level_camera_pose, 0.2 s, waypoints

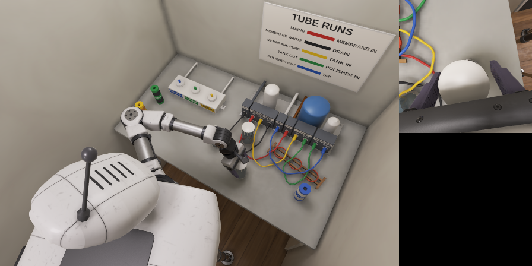R 30 1070 386, 31 93 -21, -55 0 -84, 81. Base. Camera 1993, -13 87 47, 99 15 0
R508767347531593479445500416081 B500500500

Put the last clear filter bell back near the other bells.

hold
